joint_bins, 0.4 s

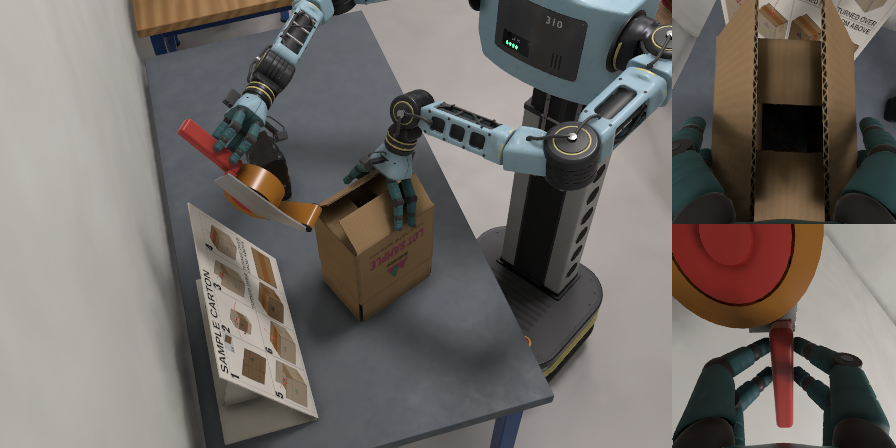R joints 67 58 -68 88 42 -10 -10, 719 -267 1223, 93 36 -10, -19 69 69, 15, tips 18 -17 130, 19 14 130, -19 15 130, -19 -17 130. L joints 80 4 -91 86 56 -81 167, 503 -87 1032, 42 -6 -91, -15 -99 0, 112, tips 19 81 121, 19 -83 120, -19 -84 120, -19 86 119. Torso joints 809. Base. Camera 1220 618 2192, -41 -49 -77, -70 71 -7

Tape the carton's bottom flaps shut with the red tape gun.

130 129 120 123 131 143 124 0 128 128 128 128 128 128 128 128 128 128 128 128 128 155 129 143 135 158 67 255 128 127 129 128 131 130 128 132 131 128 119 133 128 128 128 128
